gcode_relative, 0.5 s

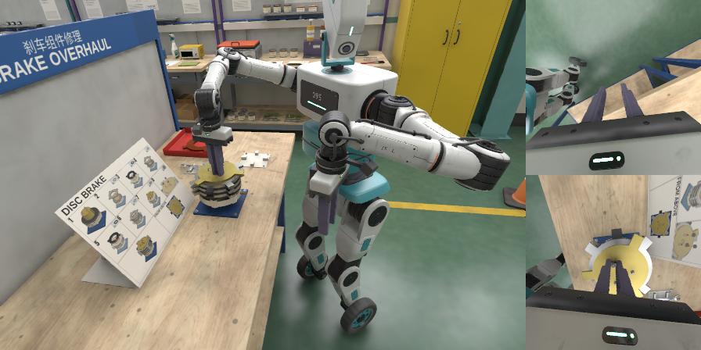R 507 -76 160, 0 1 -100, 59 -81 -1, 12. L 380 361 189, 0 0 -100, 86 50 0, 36. Base. Camera 767 798 707, -37 -75 -54, -88 47 -6

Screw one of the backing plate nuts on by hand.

T1 G91 G1 X0.2 Y1.0 Z-0.2 A-0.4 B-0.2 C-62.5 S0.3
